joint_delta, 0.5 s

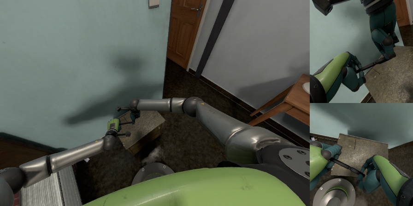R joints 55 10 -89 67 55 -63 67, 492 51 222, -49 15 -86, 87 2 -49, 1, tips 20 34 107, 19 55 108, 7 45 63, -10 43 56, -22 41 51. L joints 40 42 -93 100 -24 -57 107, 498 149 231, 35 -8 -94, -94 1 -35, 0, tips 18 -36 106, 19 -54 108, 7 -44 65, -10 -40 58, -21 -40 53. Camera 121 -19 949, 57 -15 -81, -25 -97 0

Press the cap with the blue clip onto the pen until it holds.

R500499500499500499501499t501511494i502490493m500500500r500499500l500500500 L500500500501500500500500t501491496i502510494m500499497r499499498l500499499
